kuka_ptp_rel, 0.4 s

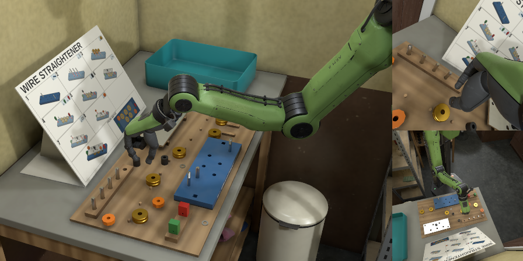R joints 22 16 89 -78 26, 593 -308 87, -1 0 -100, 89 -46 -1, 9, tips 15 30 124, 15 65 126, 7 42 72, -10 40 66. Torso joints 757. Base. Camera 621 657 808, -14 -82 -55, -99 15 2

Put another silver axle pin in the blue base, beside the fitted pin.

PTP_REL {A1 8.74, A2 -1.54, A3 -17.62, A4 9.87, A5 -4.33}
GRIP(8.9)
SET_middle({middle_x 0.1, middle_y 0.8, middle_z 2.3})
